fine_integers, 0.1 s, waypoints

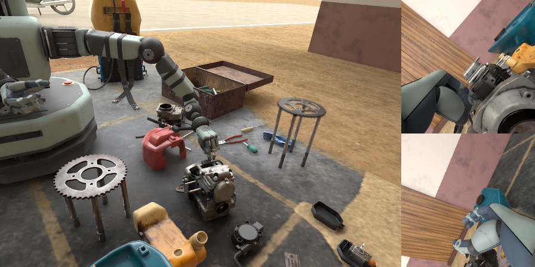R 473 110 423, 48 83 29, 86 -37 -37, 34, tips 13 16 105, 19 63 105, 6 62 105, -9 34 55. L 546 540 152, 58 -4 -81, -81 8 -58, 0, tips 18 -37 68, 14 -40 105, 5 -37 62, -8 -34 56. Camera 1103 145 646, -73 46 -51, 50 86 6
47276,11043,42272,-13476,-4584,-14420,3372,1255,1620,10471,1942,6266,10516,556,6238,10522,-851,3387,5521,54615,53984,15240,-17877,19572,-6181,0,1752,-3720,6756,1447,-3997,10453,521,-3654,6232,-826,-3373,5573

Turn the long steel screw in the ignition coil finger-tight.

47300,11005,42203,-13483,-4598,-14410,3350,1225,1564,10470,1944,6246,10514,559,6227,10523,-852,3389,5463,54696,53635,15001,-17847,19657,-6176,0,1783,-3752,6746,1371,-4138,10436,520,-3654,6222,-823,-3373,5562
